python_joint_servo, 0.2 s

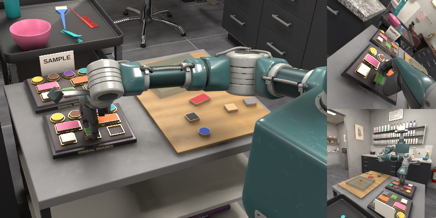R joints 70 13 -78 84 34 -94 86, 617 47 43, -1 0 -100, 94 -35 -1, 25, tips 15 27 124, 24 67 125, 7 67 125, -10 43 56, -22 42 51. Torso joints 646. Camera -156 518 734, 60 -55 -57, -66 -75 4
arm.servo_j([1.229, 0.219, -1.361, 1.466, 0.585, -1.638, 1.502])
arm.gripper.move(0.025)
arm.move_thumb(0.015, 0.027, 0.124)
arm.move_index(0.024, 0.067, 0.125)
arm.move_middle(0.007, 0.067, 0.125)
arm.move_ring(-0.010, 0.043, 0.056)
arm.move_little(-0.022, 0.042, 0.051)
torso.move(0.646)

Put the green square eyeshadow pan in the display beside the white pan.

arm.servo_j([1.226, 0.219, -1.362, 1.464, 0.582, -1.633, 1.503])
arm.gripper.move(0.011)
arm.move_thumb(0.016, 0.040, 0.121)
arm.move_index(0.022, 0.060, 0.123)
arm.move_middle(0.006, 0.060, 0.123)
arm.move_little(-0.021, 0.041, 0.052)
